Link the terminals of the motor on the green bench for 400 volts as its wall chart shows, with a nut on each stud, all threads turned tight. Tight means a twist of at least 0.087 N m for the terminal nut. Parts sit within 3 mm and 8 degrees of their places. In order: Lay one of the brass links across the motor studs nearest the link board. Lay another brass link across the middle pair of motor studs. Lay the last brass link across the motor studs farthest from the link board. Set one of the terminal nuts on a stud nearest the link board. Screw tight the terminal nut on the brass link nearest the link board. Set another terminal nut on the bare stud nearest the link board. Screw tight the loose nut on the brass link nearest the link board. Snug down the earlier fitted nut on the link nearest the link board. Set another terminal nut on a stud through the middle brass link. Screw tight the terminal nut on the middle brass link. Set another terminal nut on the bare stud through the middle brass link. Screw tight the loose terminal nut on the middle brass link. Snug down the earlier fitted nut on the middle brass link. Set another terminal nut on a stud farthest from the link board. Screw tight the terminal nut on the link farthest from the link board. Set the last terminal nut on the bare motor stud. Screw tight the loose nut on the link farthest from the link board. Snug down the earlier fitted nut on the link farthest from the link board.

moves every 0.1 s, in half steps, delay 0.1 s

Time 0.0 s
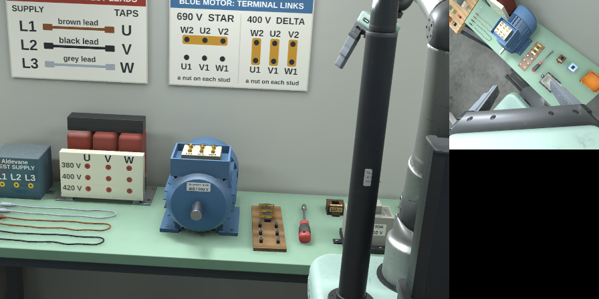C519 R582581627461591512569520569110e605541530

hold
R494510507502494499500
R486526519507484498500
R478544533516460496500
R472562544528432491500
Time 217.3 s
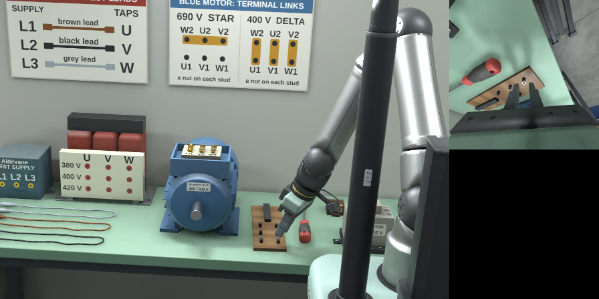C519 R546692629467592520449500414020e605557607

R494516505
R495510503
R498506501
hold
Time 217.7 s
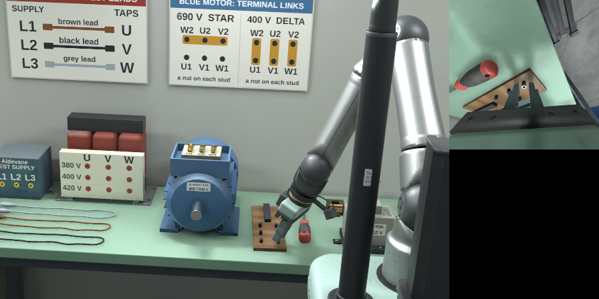C519 R545694630467592520448500414020e605560611

R500502500
R500502500500500500480
hold
hold
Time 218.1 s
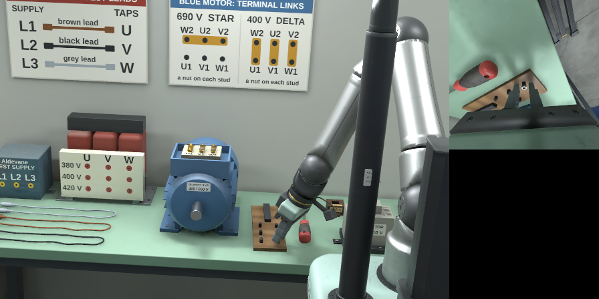C519 R545695630467592520448500414009e605560611

hold
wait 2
R500478500
R500458500
R498446499
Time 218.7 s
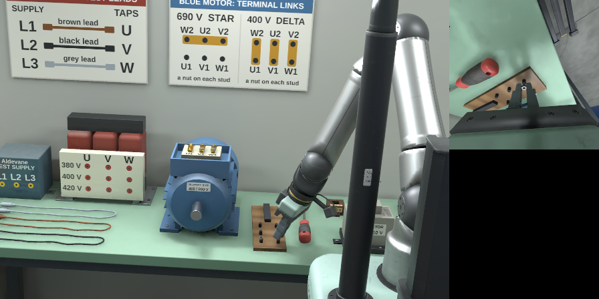C519 R545690630467592520448500414009e603555605

R498442501500498500500
R495436503500496500500
R488424505500496500500e461462391
R479412506500494500500e489468403
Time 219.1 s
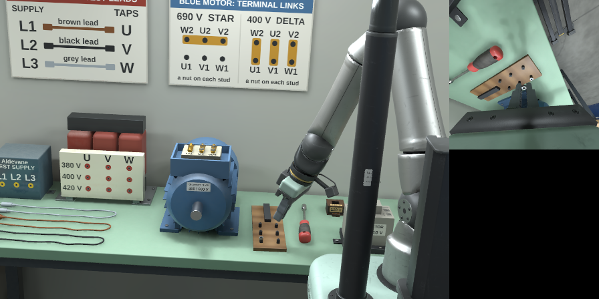C519 R543675630466592519451500413009e594545581

R472404510501494498500e508476423
R455402518500492500500e511486447
R438404526500492500500
R421414529500490500500
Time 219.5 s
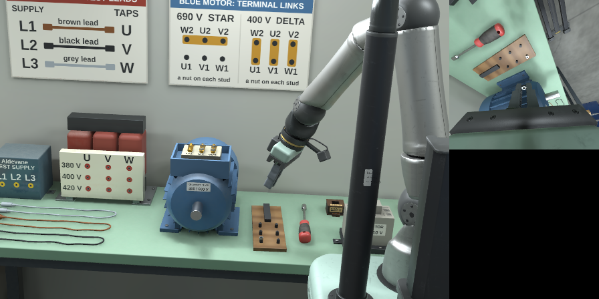C519 R534653634465592517456500410009e596541568

R409426532500490500500
R400440535500490500500
R393448537500490500500
R390460541499492502500
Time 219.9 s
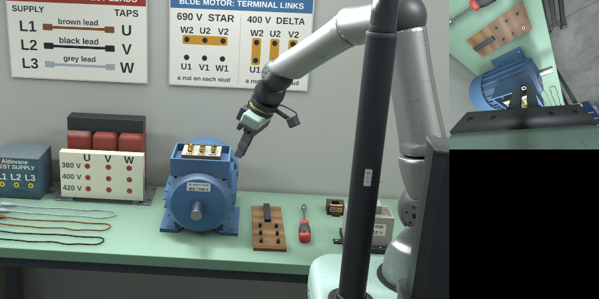C519 R512639641465593514463500407009e588544574

R393472539501492502500
R404484534502492501500
R421496529
R446510520499498502500
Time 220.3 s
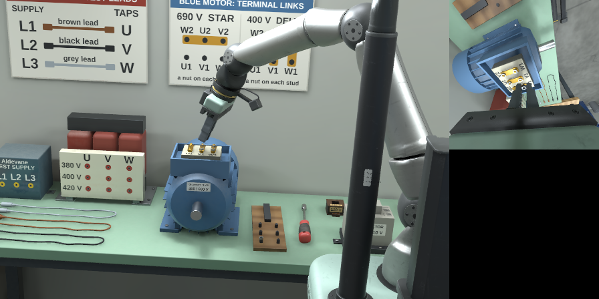C519 R489635650464593512468500405009e574552583

R469518512
R486516506
R495514503
R500510500
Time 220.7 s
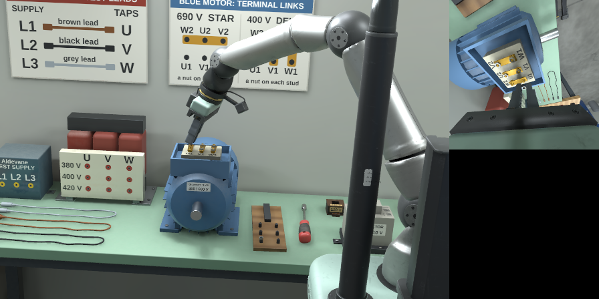C519 R486639651464592512468500405009e571555586

hold
R501502498
R500502500
R500502500
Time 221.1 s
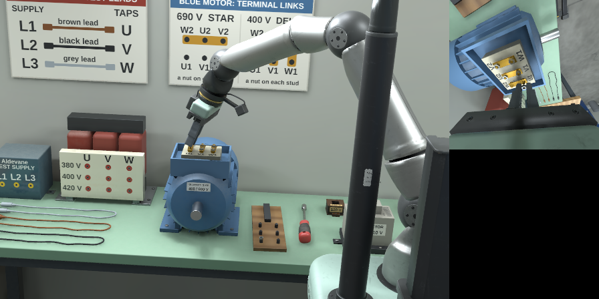C519 R486639651464592512468500405009e571555586

hold
hold
R500502500
R500506500
R500508500
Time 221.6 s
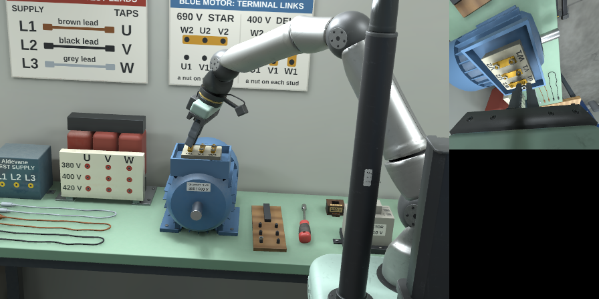C519 R486640651464592512468500405009e570555586

R499506502
R499504502
R500504500
hold
